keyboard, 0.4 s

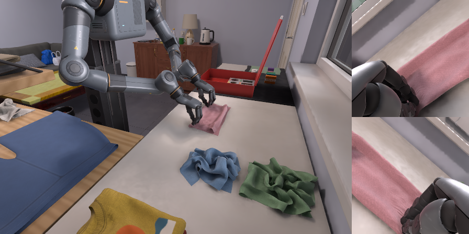R 85 421 766, 14 99 -4, 93 -14 -33, 0, tips 17 45 124, 24 55 126, 6 51 126, -13 48 121. L 165 424 948, 11 99 -8, -89 13 44, 0, tips 16 -49 119, 24 -57 124, 6 -56 123, -13 -54 121. Base. Camera 1199, 0 47 88, 100 0 0

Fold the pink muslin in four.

R> r9 s1 i1 j3 thumb 0 -10 0 index 1 10 1 middle 0 10 0 ring 0 11 1 L> thumb 0 -7 0 index 0 8 0 middle 0 9 0 ring 0 7 0
